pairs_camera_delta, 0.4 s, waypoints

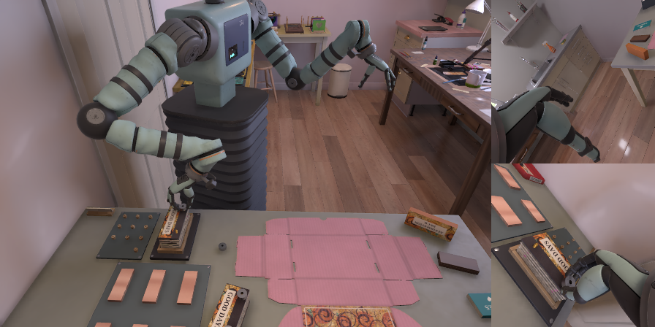R -187 129 913, 3 82 57, -100 7 -5, 16, tips 12 26 104, 20 53 105, 5 55 105. L 467 -277 1096, 2 82 57, -92 -21 34, 81, tips 13 10 103, 18 -89 104, 3 -90 105. Base. Camera 1519, -3 -82 -57

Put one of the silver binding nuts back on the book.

R: position x=-1 y=+0 z=+1 rotation rx=+0.2 ry=+17.2 rz=+11.9 grip=-15 thumb thumb_x=+1 thumb_y=+12 thumb_z=-4 index index_x=-1 index_y=-6 index_z=-2 middle middle_x=+0 middle_y=-7 middle_z=-2 | L: position x=+0 y=+0 z=+0 | base forward=+0 left=+0 turn_left=+0.0
